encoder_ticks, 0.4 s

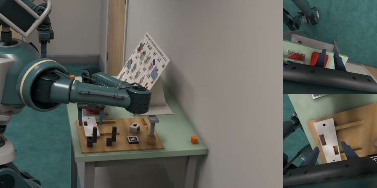R joints 83 46 -93 134 -99 88 29, 307 -142 37, 0 0 -100, 86 -52 0, 72. L joints 133 68 -119 120 -71 93 21, 366 299 186, -1 1 -100, 46 89 0, 26. Torso joints 322. Base. Camera -716 -1453 930, 64 65 -41, 73 -68 7
2995,2575,987,3572,921,3046,2378,72,3563,2819,694,3412,1239,3106,2289,26,322,0,0,2048

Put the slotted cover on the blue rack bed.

2977,2574,974,3567,892,3034,2374,72,3563,2819,694,3412,1239,3106,2289,26,323,0,0,2048
